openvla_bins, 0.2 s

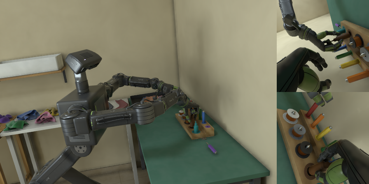R 316 159 1376, 25 93 28, 69 -37 62, 19, tips 15 27 124, 24 60 126, 6 63 125, -10 43 56, -22 41 51. L 285 27 1493, 96 25 -8, 14 -22 97, 29, tips 15 -25 125, 24 -69 126, 7 -69 125, -10 -40 66, -21 -39 60. Base. Camera 663, -12 -95 -29

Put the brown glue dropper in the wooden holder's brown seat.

128 132 129 128 128 128 13 128 128 128 128 128 128 128 128 128 128 128 128 128 128 128 128 128 128 128 128 128 77 128 128 128 128 128 128 128 128 128 128 128 128 128 128 128 128 128 128
